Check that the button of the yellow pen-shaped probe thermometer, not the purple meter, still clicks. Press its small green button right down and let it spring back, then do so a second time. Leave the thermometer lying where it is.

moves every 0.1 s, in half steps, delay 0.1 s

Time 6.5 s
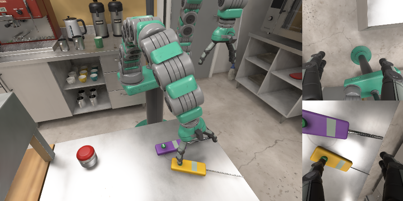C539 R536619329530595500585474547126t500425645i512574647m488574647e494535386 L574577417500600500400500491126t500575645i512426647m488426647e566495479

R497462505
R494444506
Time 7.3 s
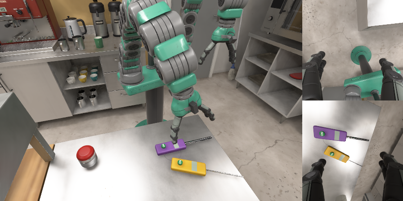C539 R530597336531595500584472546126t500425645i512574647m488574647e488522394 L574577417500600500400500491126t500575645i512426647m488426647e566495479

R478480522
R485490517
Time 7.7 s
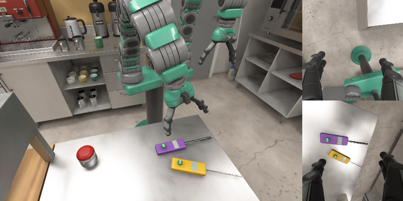C539 R526593340531595500584472547126t500425645i512574647m488574647e484517398 L574577417500600500400500491126t500575645i512426647m488426647e566495479

hold
hold
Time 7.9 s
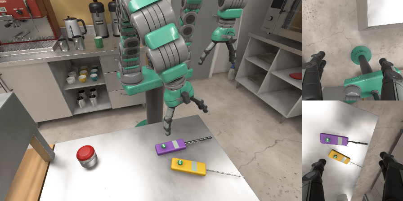C539 R526593340531595501584472546126t500425645i512574647m488574647e484517398 L574577417500600500400500491126t500575645i512426647m488426647e566495479

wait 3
R499500502
hold
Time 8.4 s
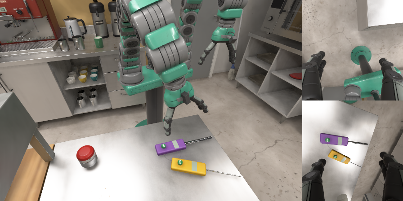C539 R526593340531595501584472546126t500425645i512574647m488574647e484517398 L574577417500600500400500491126t500575645i512426647m488426647e566495479

R500500500
hold
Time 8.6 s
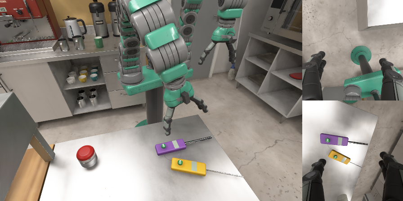C539 R526593340531595501584472546126t500425645i512574647m488574647e484517399 L574577417500600500400500491126t500575645i512426647m488426647e566495479

hold
hold
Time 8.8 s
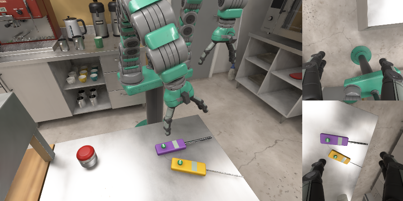C539 R526593340531595501584472546126t500425645i512574647m488574647e484517398 L574577417500600500400500491126t500575645i512426647m488426647e566495479

hold
hold
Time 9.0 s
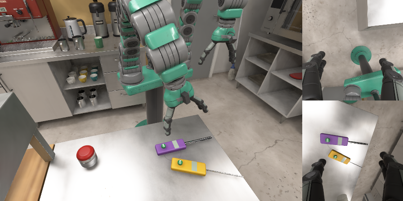C539 R526593340531595501584472546126t500425645i512574647m488574647e484517398 L574577417500600500400500491126t500575645i512426647m488426647e566495479

hold
hold
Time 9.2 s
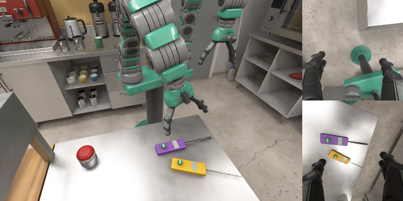C539 R526593340531595501584472546126t500425645i512574647m488574647e484517398 L574577417500600500400500491126t500575645i512426647m488426647e566495479

done
